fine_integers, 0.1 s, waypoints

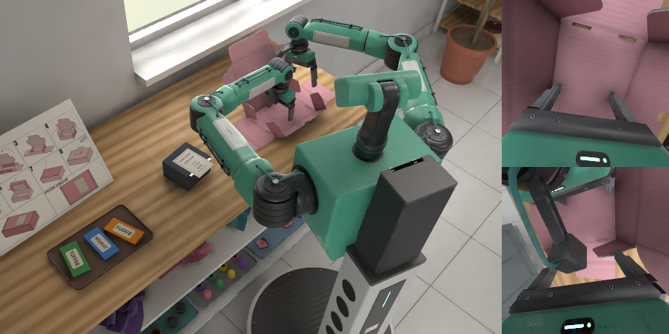R 675 -203 102, -24 -10 -97, 91 32 -26, 110. L 631 -94 16, 5 -14 -99, -93 -36 0, 94. Base. Camera -606 701 1293, 59 -33 -74, -43 -90 5
67469,-20298,10171,-17277,-24326,3288,10977,63107,-9389,1588,25202,-17247,1856,9438,0,0,0

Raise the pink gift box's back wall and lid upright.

65453,-21090,8331,-17208,-24205,3446,11000,63109,-9397,-10,25228,-17252,1804,9445,18,27,-4
